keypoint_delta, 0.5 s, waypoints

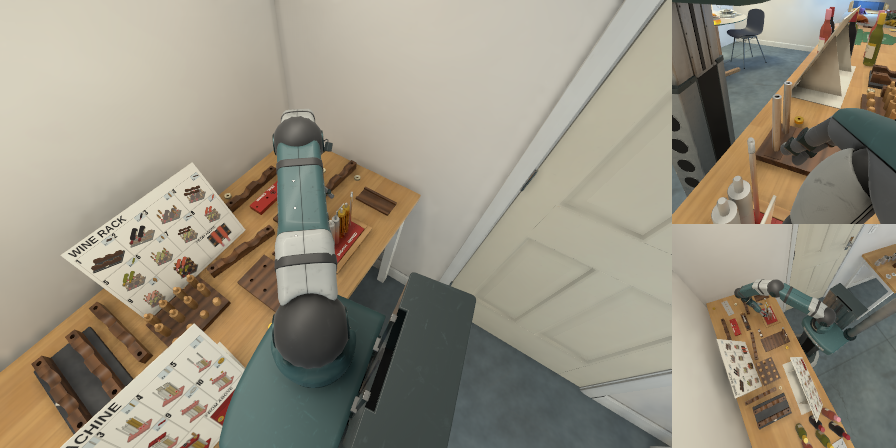R -49 747 592, 52 79 -32, -56 4 -83, 96, tips 15 -11 123, 23 102 125, 6 102 125. Base. Head -65 55. Camera 940, 0 82 58, 100 0 0

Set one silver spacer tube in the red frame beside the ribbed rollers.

R496491497491499486514501522t500517502i501491500m500493500 B500500500
